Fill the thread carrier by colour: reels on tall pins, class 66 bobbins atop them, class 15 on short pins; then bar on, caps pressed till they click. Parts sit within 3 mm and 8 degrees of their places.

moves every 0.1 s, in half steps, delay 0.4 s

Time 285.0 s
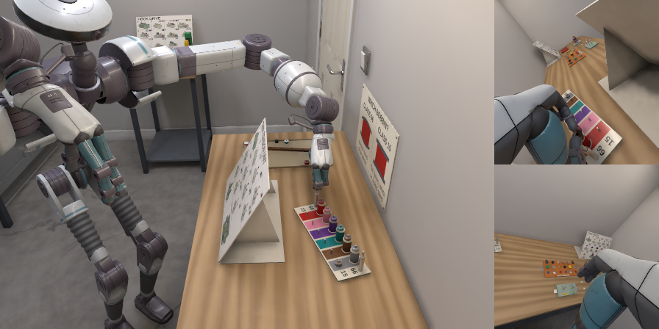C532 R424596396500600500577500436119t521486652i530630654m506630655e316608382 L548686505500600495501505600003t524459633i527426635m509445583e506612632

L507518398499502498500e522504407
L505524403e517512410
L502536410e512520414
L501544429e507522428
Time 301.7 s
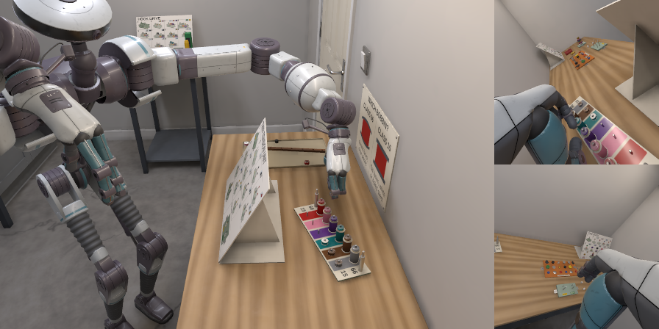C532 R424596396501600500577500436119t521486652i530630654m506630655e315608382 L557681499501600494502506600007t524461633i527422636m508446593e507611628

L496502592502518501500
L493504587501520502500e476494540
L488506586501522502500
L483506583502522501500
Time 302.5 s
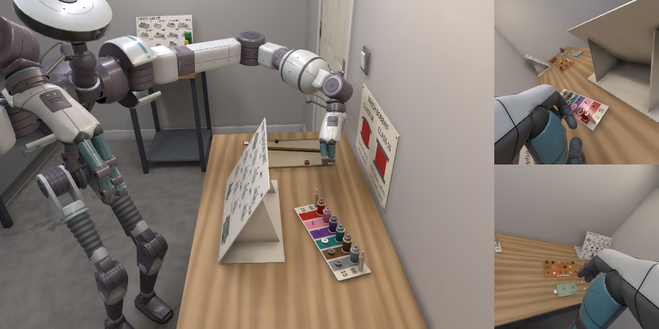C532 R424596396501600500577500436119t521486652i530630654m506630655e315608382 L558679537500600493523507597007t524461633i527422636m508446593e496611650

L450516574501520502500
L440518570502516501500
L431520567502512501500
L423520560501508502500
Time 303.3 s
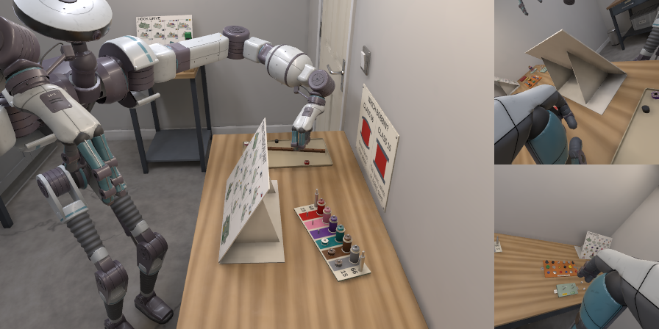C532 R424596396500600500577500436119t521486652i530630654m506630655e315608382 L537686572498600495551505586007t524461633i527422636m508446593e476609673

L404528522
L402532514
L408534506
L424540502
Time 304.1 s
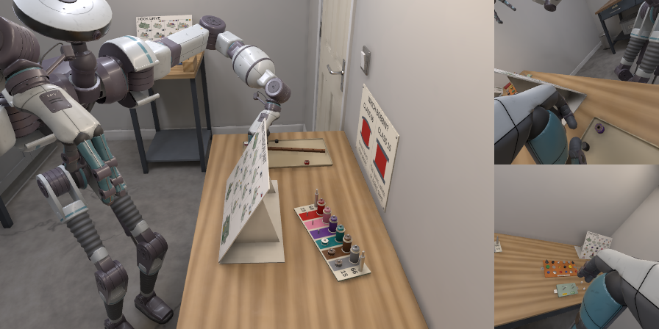C532 R424596396500600500577500436119t521486652i530630654m506630655e315608382 L497698584498600495551505586007t524461633i527422636m508446593e452602689

L500518500
L500514500
L500510500
L500506500
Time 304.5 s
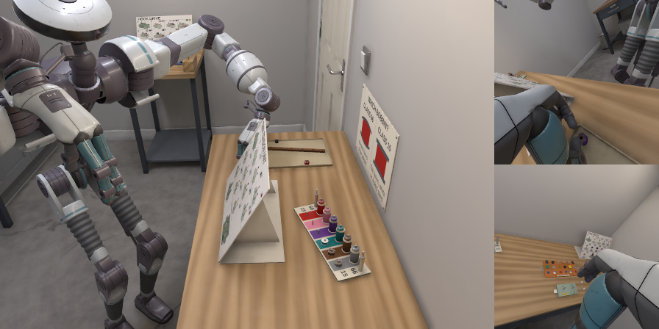C532 R424596396500600500577500436119t521486652i530630654m506630655e315608382 L491707584497600495551506586007t524461633i527422636m508446593e453603689

hold
hold
Li500501500
L500502500t500497501i500504500
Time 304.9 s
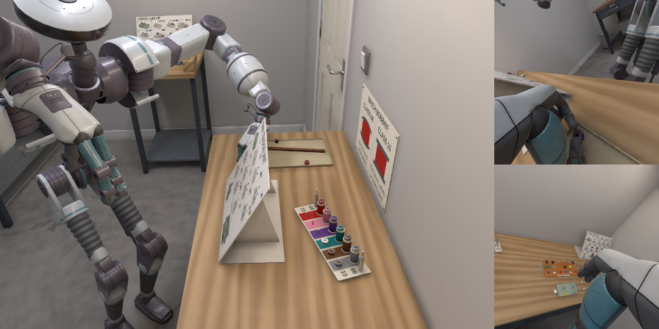C532 R424596396500600500577500436119t521486652i530630654m506630655e315608382 L491709584497600495552506585007t524461633i527422636m508446593e454604688

L498502501t500496501i500505500
Li500505500
Lt500500499i500501499
Lt501499498i501502498m500500497
Lt501498498m500501496
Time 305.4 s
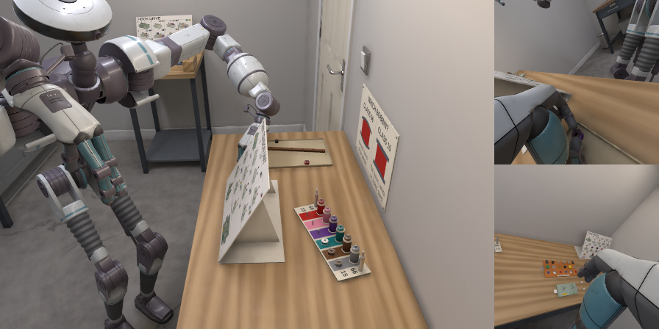C532 R424596396500600500577500436119t521486652i530630654m506630655e315608382 L491710584497600495551506586004t524460633i527424636m508446593e454604688

L500492500i500503499
L502476499m500500496
L515456502t500498500i500502500m500500496
L534440503500498500500m500500496
L555442504500494500500t500497499m500500497
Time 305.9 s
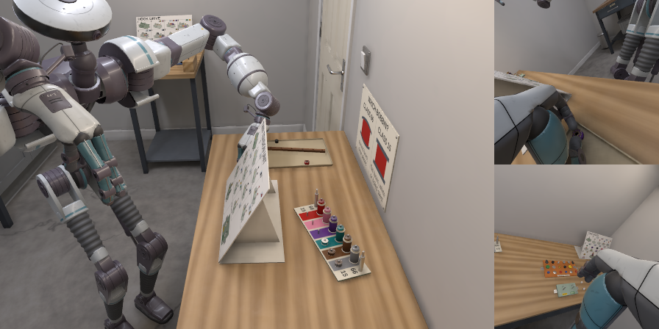C532 R424596396500600500577500436119t521486652i530630654m506630655e315608382 L491709584497600495551506586003t524459632i527426634m508446590e453603688

L577450500500492500500t500497499i500502499m500499498e516514491
L590460494500490500500
L594468487500488500500
L591476477502488499500
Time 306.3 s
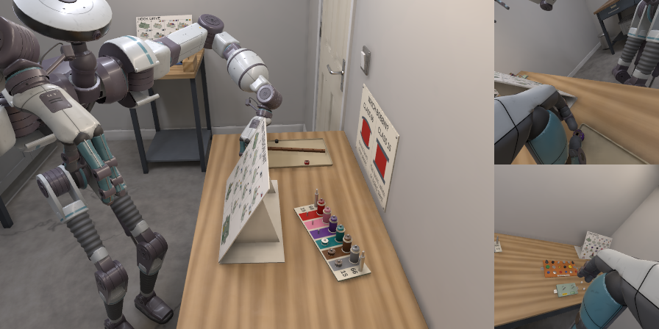C532 R424596396500600500577500436119t521486652i530630654m506630655e315608382 L496699585498600495550506586002t524459633i527426635m509446585e452602689

L589478467502488499500
L584482458500488500500
L579486449500486500500
L573488441499486498500
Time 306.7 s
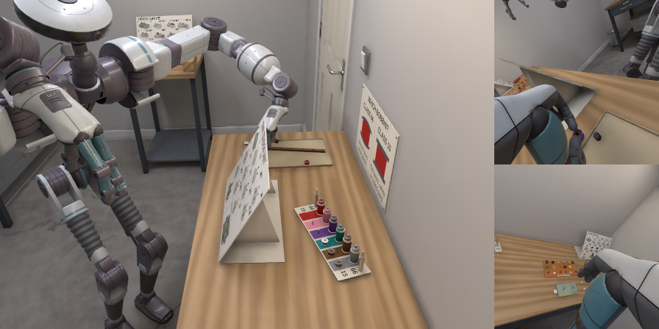C532 R424596396500600500577500436119t521486652i530630654m506630655e316608382 L515691583498600494543506590003t524459633i527426635m509445584e460605684

L566488432499486498500
L558490424501486498500
L550492418501486498500
L542494412499488498500
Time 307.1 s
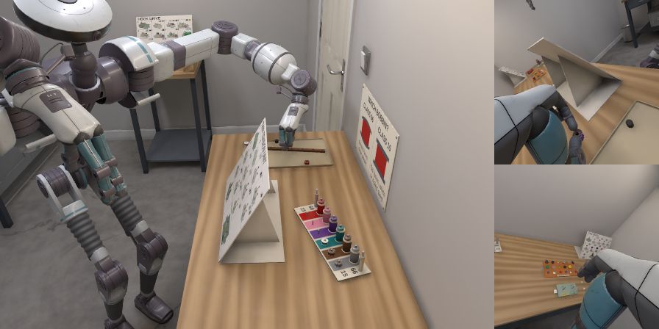C532 R424596396500600500577500436119t521486652i530630654m506630655e316608382 L533687573497600494534506594003t524459633i527426635m509445584e473608675

L535496408499488498500e550506447
L528498405499488496500e549502443
L521498403499488496500
L512502401499488498500
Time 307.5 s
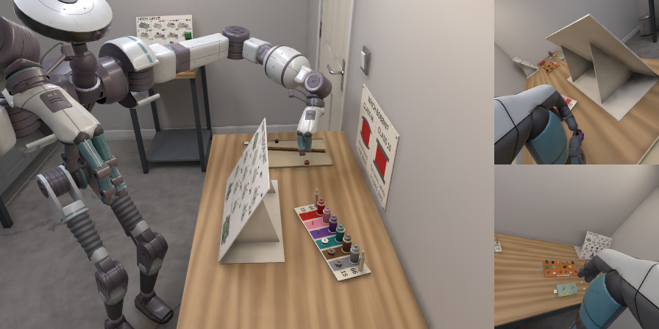C532 R424596396500600500577500436119t521486652i530630654m506630655e316608382 L545684556498600495525506597003t524459633i527426635m509445584e485611664

L507502398499490498500
L504504399499492498500
L499508399499492498500
L495510398499490498500e535502437
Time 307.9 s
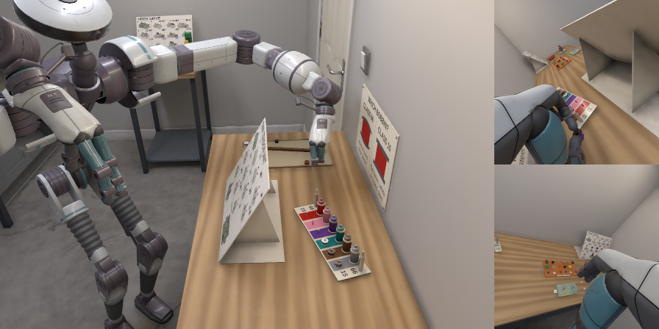C532 R424596396500600500577500436119t521486652i530630654m506630655e315608382 L551684535499600495516505599003t524459633i527426635m509445584e495613651

L491514399498492499500e532498435
L487518400498494499500
L483524401499494498500
L481534408499494498500
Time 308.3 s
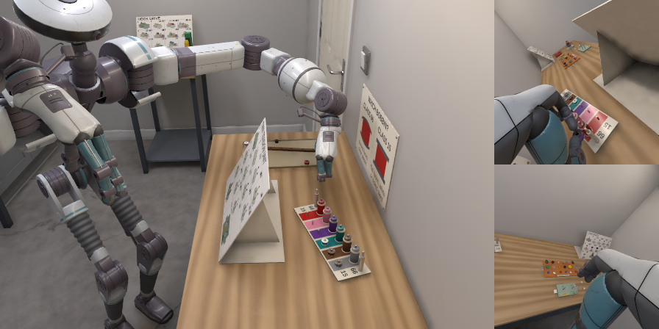C532 R424596396500600500577500436119t521486652i530630654m506630655e315608382 L552685516499600495510505599003t524459633i527426635m509445584e502614640

L479542417499494496500e520512438
L480550435e515512448
L486550458e510516460
L492544479e504516478
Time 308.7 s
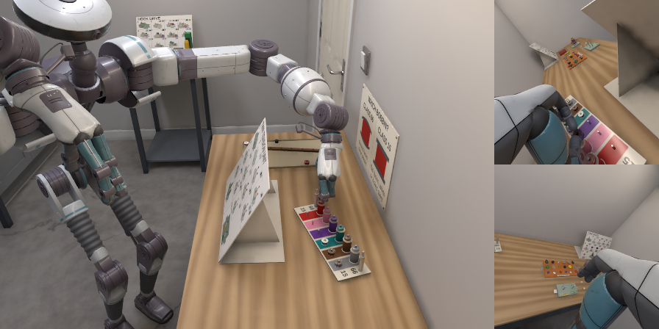C532 R424596396500600500577500436119t521486652i530630654m506630655e315608382 L549689491499600495504505600003t524459633i527426635m509445584e510616620

L496534495
L498520501
L498508501498500501500
hold
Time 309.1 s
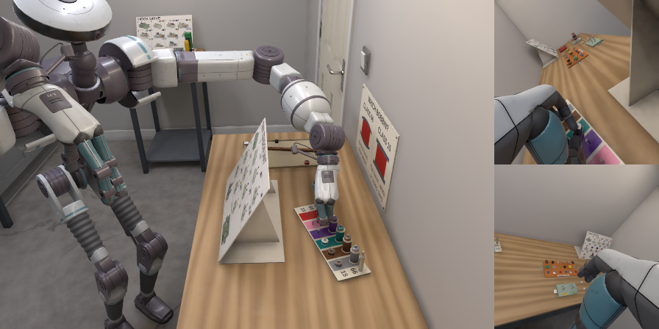C532 R424596396500600500577500436119t521486652i530630654m506630655e315608382 L546699479500600495502505600003t524459633i527426635m509445584e513619611

L500500500
hold
hold
L502502501
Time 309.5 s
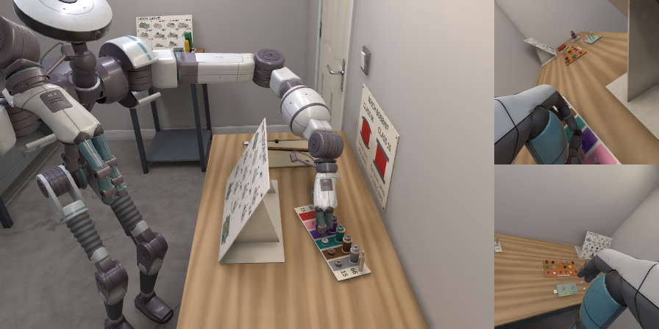C532 R424596396500600500577500436119t521486652i530630654m506630655e315608382 L545703479500600494502506600003t524459633i527426635m509445584e513621611

L503504503
L501506502
L500508500
L500510500
L500512500
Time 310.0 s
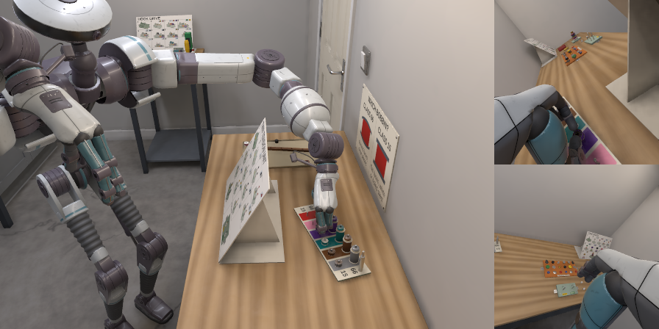C532 R424596396500600500577500436119t521486652i530630654m506630655e315608382 L546703479500600494502506600003t524459633i527426635m509445584e512621611

L500512500
L500512500
L500512500
L500510500
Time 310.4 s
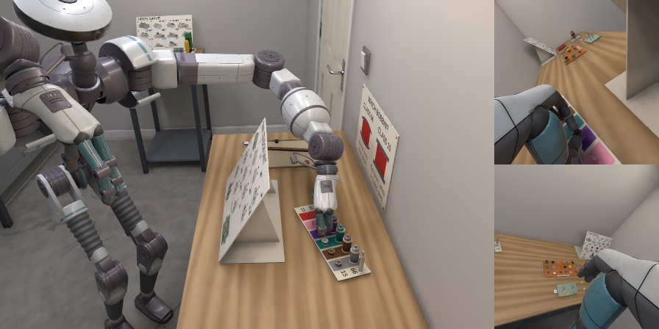C532 R424596396500600500577500436119t521486652i530630654m506630655e315608382 L546705479500600494502506600003t524459633i527426635m509445584e512622611

hold
hold
Lt500498499
Lt500499500i500501500
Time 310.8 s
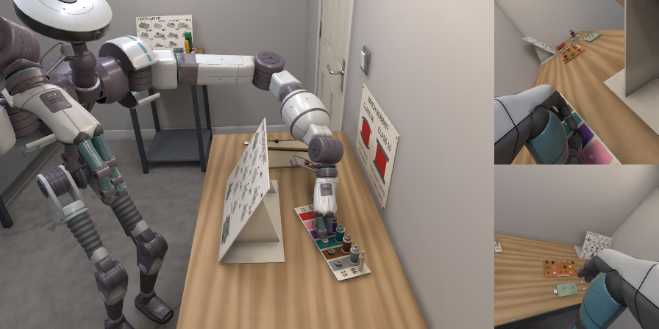C532 R424596396500600500577500436119t521486652i530630654m506630655e315608382 L546708479500600494502506600003t524459633i527426635m509445584e512623610

Lt500501500i500499500
hold
Lt500502500i500498500
Lt500503500i499496500m500500502
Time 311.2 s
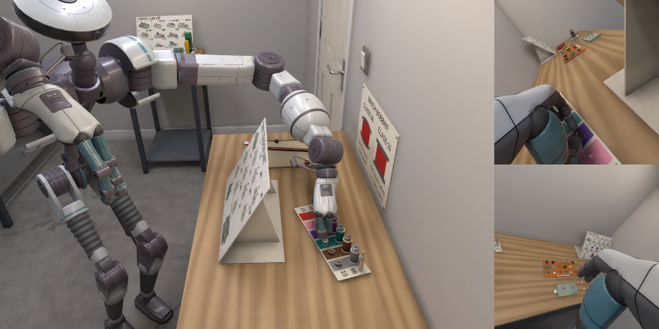C532 R424596396500600500577500436119t521486652i530630654m506630655e315608382 L546708479500600494502506600003t524459633i527426635m509445584e512623610

Lt500502500m500500506
Lm500500507
L500498500m500500506
L500484500m500500504
